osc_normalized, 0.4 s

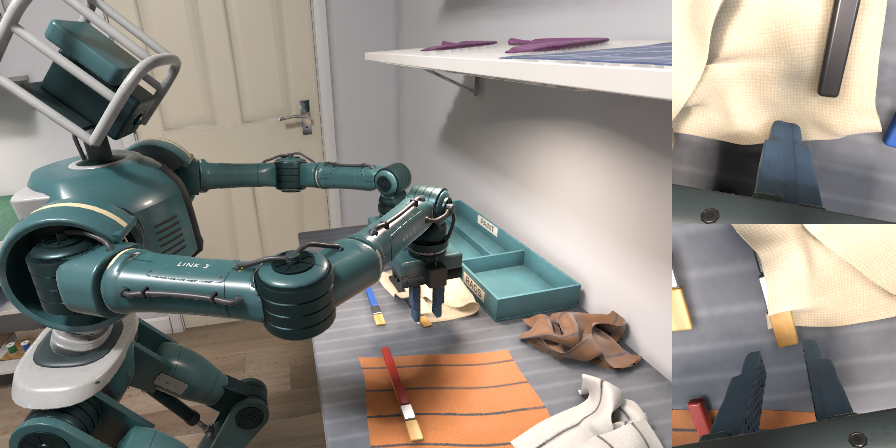R 562 -139 38, 0 2 -100, 99 10 1, 30. L 564 86 14, 1 0 -100, -100 -1 -1, 0. Base. Camera 345 -774 498, 9 92 -39, 99 -13 -7

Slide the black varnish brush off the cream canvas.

[0.013, 0.024, -0.082, 0.000, 0.000, 0.000, 0.46, 0.000, 0.000, 0.000, 0.000, 0.000, 0.000, 0.99, 0.000, 0.000, 0.000]
